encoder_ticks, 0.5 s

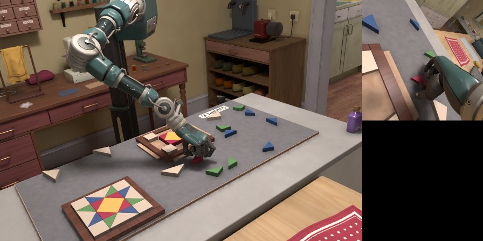R joints -29 75 -9 93 48 -19 32, 393 -483 24, 0 1 -100, 99 -10 0, 23, tips 17 21 107, 17 73 107, 6 44 74, -9 41 66, -21 39 60. Torso joints 894. Base. Camera 631 -1502 664, -25 87 -42, 97 23 -9
1720,2901,1946,3103,2598,1837,2408,23,17,21,107,17,73,107,6,44,74,-9,41,66,-21,39,60,894,0,0,2048

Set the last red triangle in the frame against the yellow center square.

1740,2892,1929,3094,2601,1838,2396,16,17,26,107,17,68,107,6,44,74,-9,41,66,-22,39,59,894,0,0,2048
